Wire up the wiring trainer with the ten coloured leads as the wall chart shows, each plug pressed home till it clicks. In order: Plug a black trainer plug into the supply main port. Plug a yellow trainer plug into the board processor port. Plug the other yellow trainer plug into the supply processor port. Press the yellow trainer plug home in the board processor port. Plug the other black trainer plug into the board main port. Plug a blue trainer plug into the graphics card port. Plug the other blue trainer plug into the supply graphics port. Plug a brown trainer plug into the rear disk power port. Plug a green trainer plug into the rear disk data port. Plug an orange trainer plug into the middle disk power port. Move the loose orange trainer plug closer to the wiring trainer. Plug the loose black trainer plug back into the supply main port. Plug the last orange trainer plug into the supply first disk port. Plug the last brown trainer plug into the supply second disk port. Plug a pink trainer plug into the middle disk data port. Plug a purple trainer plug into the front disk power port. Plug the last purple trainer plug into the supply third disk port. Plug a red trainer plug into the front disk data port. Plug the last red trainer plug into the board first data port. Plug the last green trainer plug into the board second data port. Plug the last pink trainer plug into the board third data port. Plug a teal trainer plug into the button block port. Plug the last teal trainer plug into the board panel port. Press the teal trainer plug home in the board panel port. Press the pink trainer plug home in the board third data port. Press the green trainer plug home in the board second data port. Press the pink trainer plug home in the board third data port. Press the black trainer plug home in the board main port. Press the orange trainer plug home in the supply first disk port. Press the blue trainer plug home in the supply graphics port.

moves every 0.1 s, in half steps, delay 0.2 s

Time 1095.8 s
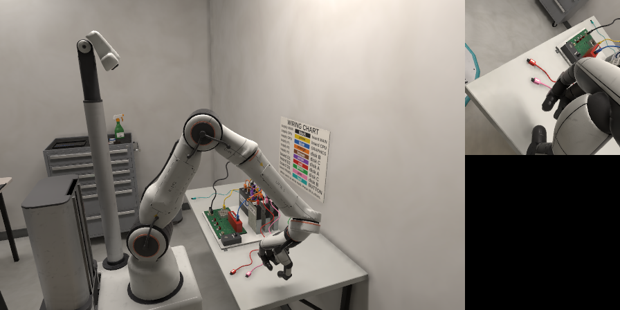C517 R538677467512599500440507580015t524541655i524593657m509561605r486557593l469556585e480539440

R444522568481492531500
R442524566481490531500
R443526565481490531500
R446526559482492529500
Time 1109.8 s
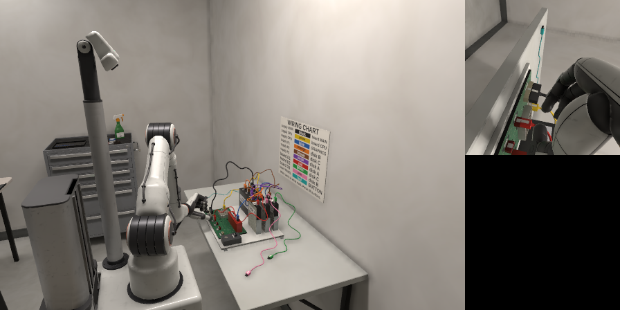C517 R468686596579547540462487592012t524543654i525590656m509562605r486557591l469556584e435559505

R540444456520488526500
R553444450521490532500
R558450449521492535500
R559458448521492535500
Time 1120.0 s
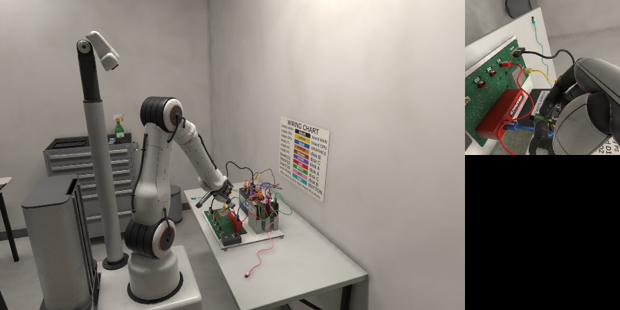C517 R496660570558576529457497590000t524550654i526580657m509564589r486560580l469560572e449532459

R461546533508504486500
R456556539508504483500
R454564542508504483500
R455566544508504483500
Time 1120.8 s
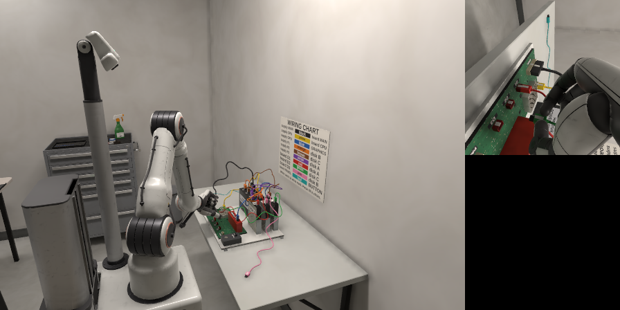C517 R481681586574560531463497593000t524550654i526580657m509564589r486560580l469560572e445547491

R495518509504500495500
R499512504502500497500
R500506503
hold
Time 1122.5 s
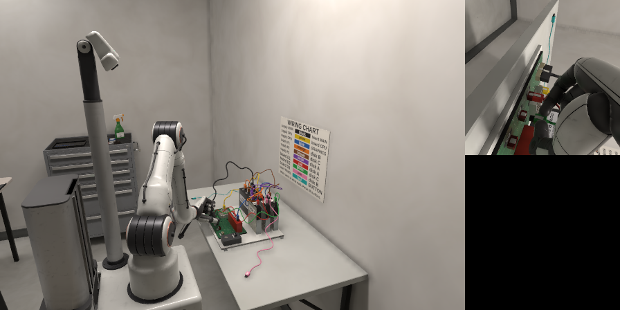C517 R479689590580548536463493593000t524550654i526580657m509564589r486560580l469560572e442558504

R501502498
R500506497501500498500
R500504497
R501504498
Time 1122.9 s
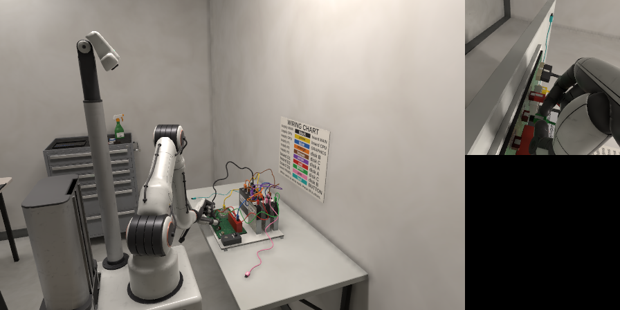C517 R479690590581545538462490592000t524550654i526580657m509564589r486560580l469560572e442561506

hold
hold
R500502497500502497500
R498502499501502496500
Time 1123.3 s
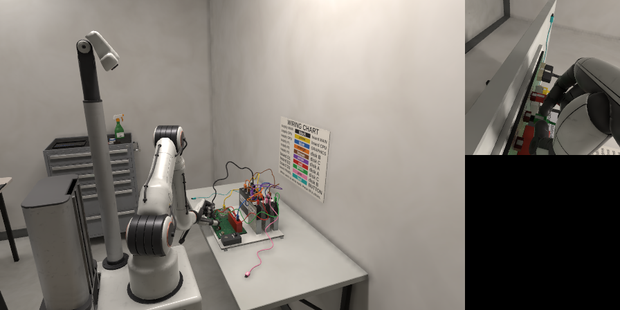C517 R479691590581544538462490592000t524550654i526580657m509564589r486560580l469560572e442562507

R498504499
R501504498501500498500
R501506498
hold
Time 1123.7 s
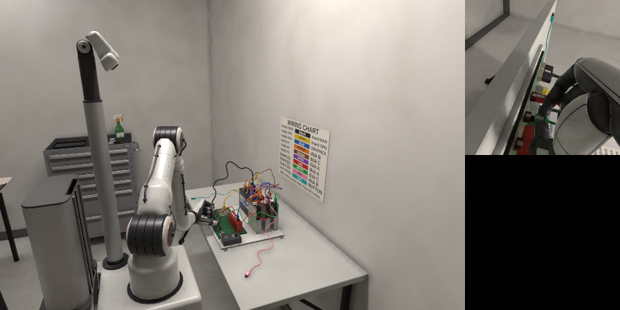C517 R479691590582542538463490592000t524550654i526580657m509564589r486560580l469560572e441563508

hold
R502506497
hold
hold
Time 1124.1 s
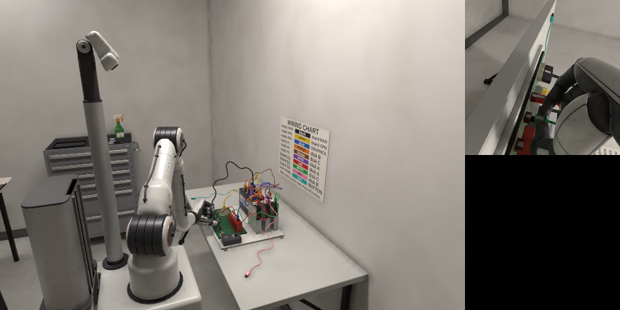C517 R479691590582542539462489592000t523550654i526580657m509564589r486560580l469560572e441564508

R502506497503500500500
R502508497504498501500
R502512497504500501500
R502514497504500498500
R502518497502500497500
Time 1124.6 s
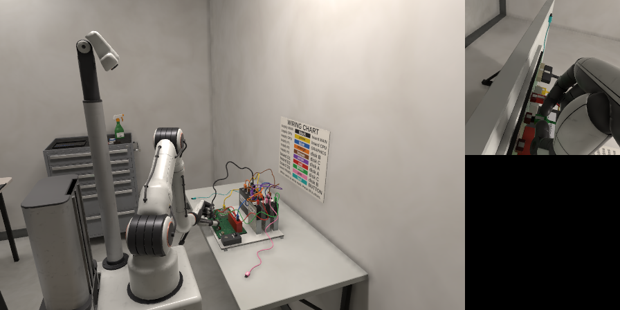C517 R479691590582541540462488592000t523551654i526580657m509564589r486560580l469560572e441565509

R502518497502500497500
R502518497
R504518498
hold
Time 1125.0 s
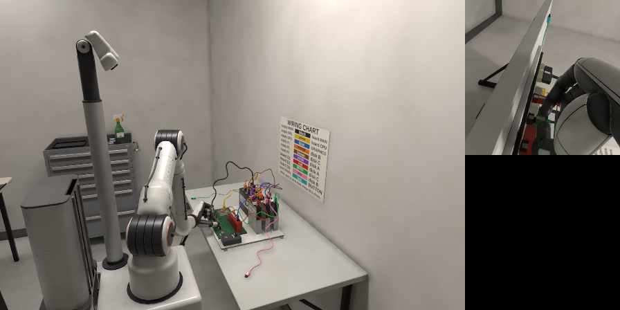C517 R479692590582538542461485591000t521551653i526580657m509564589r486560580l469560572e441568511

R504510498
R504500498498502503500
R506496499496502505500
hold
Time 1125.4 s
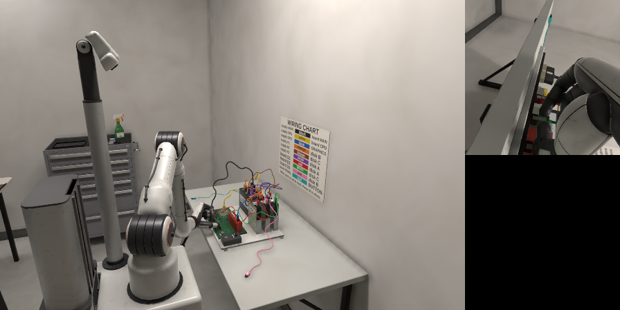C517 R479694590582538542461485591000t520551653i526580657m509564589r486560580l469560572e441569512

R503498500
R503498500
hold
Rt504513495i502487493
R501498498t501504498i501495498
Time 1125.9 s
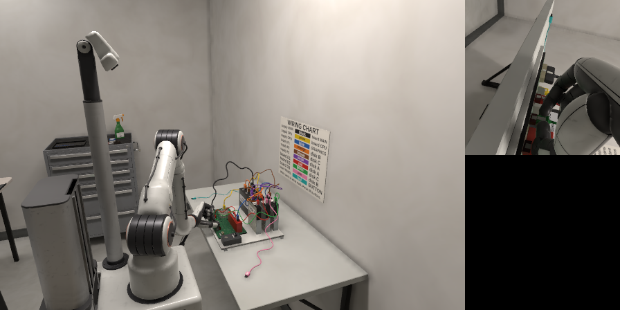C517 R479694590582541541462486591000t521551653i526580657m509564589r486560580l469560572e441567511

Rt500499500i500501500
Rt500498500
Rt500498500i500502500
R497496498t500498500i500503500
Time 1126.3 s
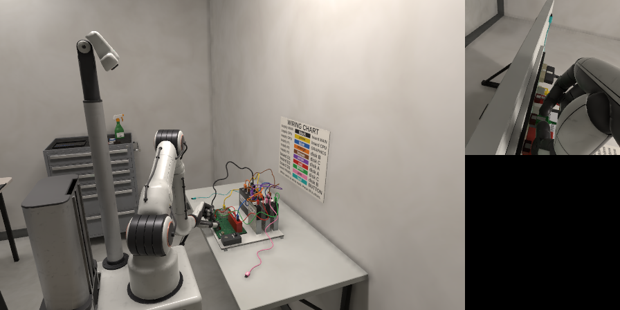C517 R479694590582541540462486591001t521550654i526580657m509564589r486560580l469560572e441567511

R492494497t500497500i500504500
R485486493
R479480488t501499501i499503500m500498507r500497504l500500503
R473474486t502501501m500499508r500497509l501497507
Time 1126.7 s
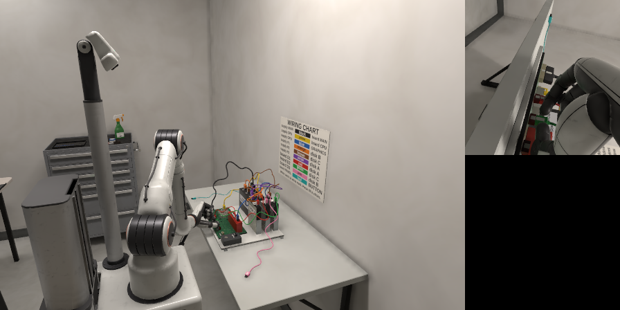C517 R478693590582541540462486591005t521548654i526583657m509564589r486560580l469560572e441566510

R473472486t503501501m499499508l502495506
R482480491m499500509r500500504l501498506
R494492495m500500503r500500503l500500504
R500500497498500499500m500500503r500500503l500501504
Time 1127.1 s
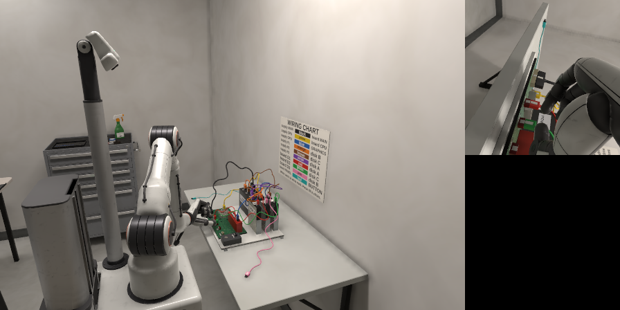C517 R473689588582541541462485591007t522546655i525587657m509563596r486557586l469557577e437562507

Rm500500503r500500503
Rm500500503r500500503l501499502
R501496498t501497500i500502500m500500503
R502488494499498504500t500495500i499505500m500500502
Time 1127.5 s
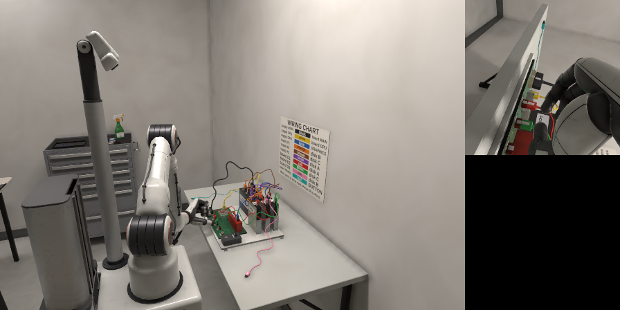C517 R472687587582541540462486591007t524547655i525587657m509562602r486557591l469556583e436561506

R504478485497496510500t500495500
R511468476492492517500
R518466468488488521500
R527466460486486524500
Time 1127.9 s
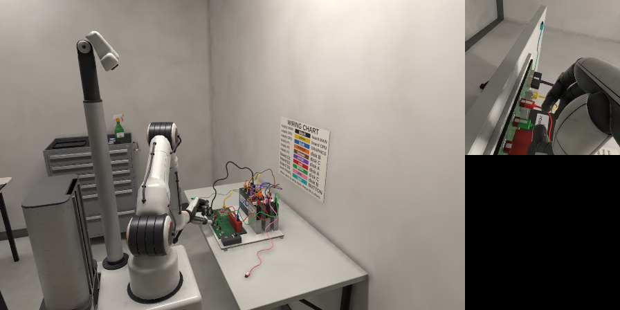C517 R472685586580544541461486591013t524542655i524591657m509562605r486557593l470555585e437558503

R533468455486486527500
R535472453484488526500
R535476453486488524500
R532478456485490522500
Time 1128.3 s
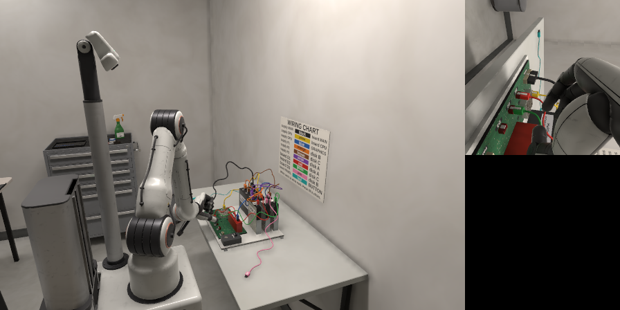C517 R476679578567560543454488588014t524541655i524592657m509562605r486557593l470555585e447544487

R531482458487490520500
R528486461488492518500
R528488461488492518500
R527490463488492516500
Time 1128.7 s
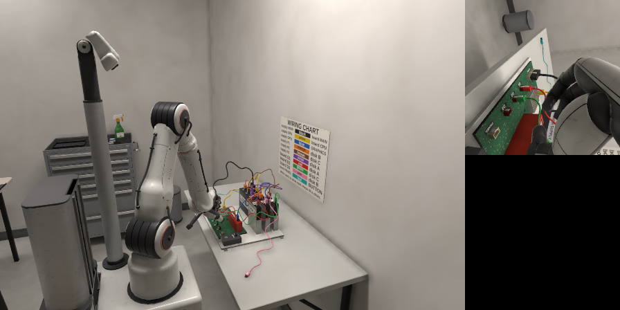C517 R482676569553573542448489585014t524541655i524592657m509562605r486557593l470555585e452537472

R529490464488494516500
R529492464488494516500
R529492464488492516500
R528494458486492517500
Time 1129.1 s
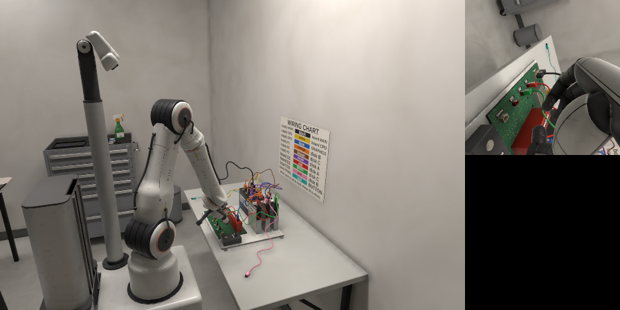C517 R487674562543581539444490583014t524541655i524592657m509562605r486557593l470555585e455534464

R530494455484492518500
R535494449482490519500
R539496444481490521500
R545502434476488524500
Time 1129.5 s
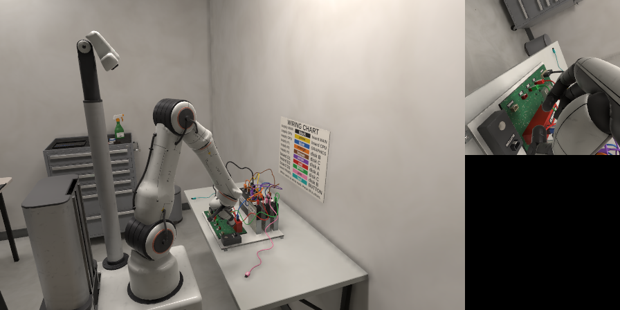C517 R493673552530590532440491579014t524541655i524592657m509562605r486557593l470555585e458534460

R548506426472486526500
R552508419470486528500
R553512417468484528500
R552518416466484527500
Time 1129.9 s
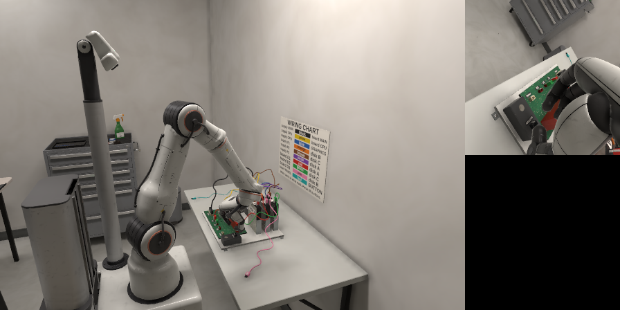C517 R500674540514597522435493575014t524541655i524592657m509562605r486557593l470555585e466536460

R550522415464484525500
R547528415466486524500
R545532418466486524500
R541536423465486521500
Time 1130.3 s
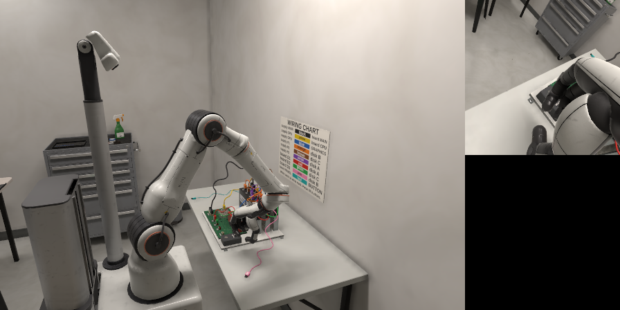C517 R511677519491600497426495567014t524541655i524592657m509562605r486557593l470555584e482544463

R536540432467486519500
R527538447472488516500
R517532462478490511500
R509524476484492508500
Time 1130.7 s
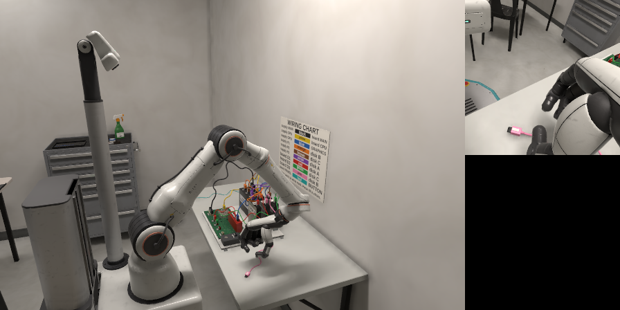C517 R520685501476593473421498561014t524541655i524592657m509562605r486557593l470555584e497558467

R504518485489494504500
R501512493493496502500
R498508499
hold
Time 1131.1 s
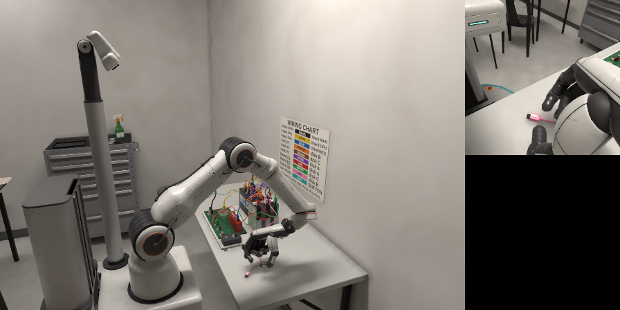C517 R523690495472588461418499557014t524541655i524592657m509562605r486557593l470555584e504567470

R498500499498500499500
hold
hold
hold
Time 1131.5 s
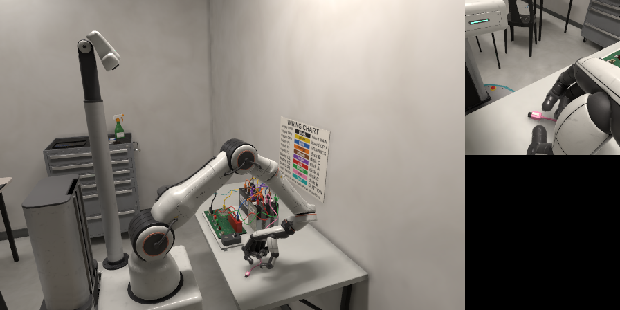C517 R523691495472587459417500556014t524541655i524592657m509562605r486557593l470555584e504568471

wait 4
R483504499500496500500
R466512501500492500500
R462524503500490500500
R468534502502492501500
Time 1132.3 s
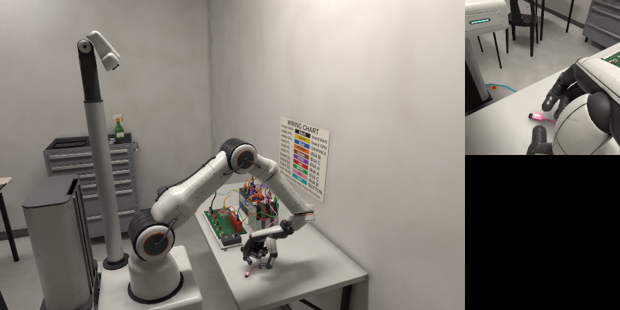C517 R521692495472587458417500555014t524541655i524592657m509562605r486557593l470555584e504568472

R477536500
R490532500501498498500
R497522500
R497516500
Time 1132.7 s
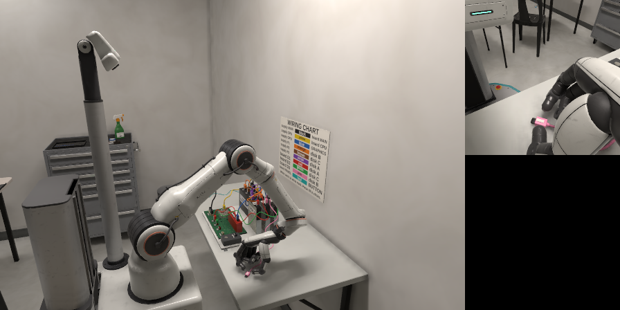C517 R515699495474586457414499550014t524541655i524592657m509562605r486557593l470555584e503569475

R498510499
R500506497
hold
hold
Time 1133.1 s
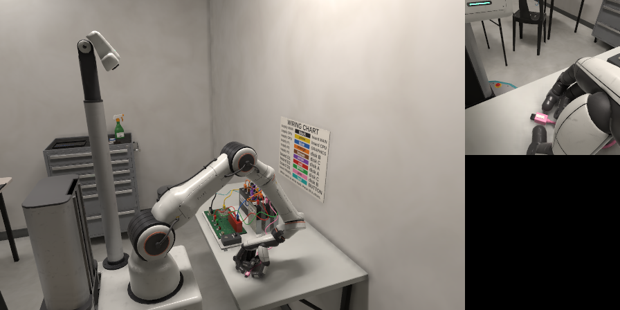C517 R514703496475587457413500550014t524541655i524592657m509562605r486557593l470555584e504572476

R498500499t500505500i500497500
Rt500508500i501495500
Rt500507500
Rt500503500i501495500
Ri500495500
Ri500495500
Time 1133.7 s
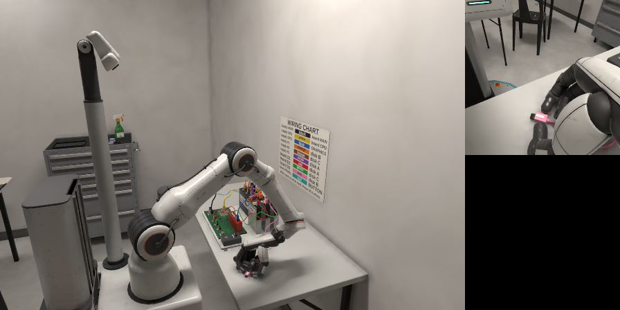C517 R514703496475587457413500550005t525548654i525588656m509562605r486557593l470555584e504572476

Rt499502500i500495500
Rt500503500i501495500
Rt500499500i500499500
Rt501505497i501494496m500500498r500500499l500500498
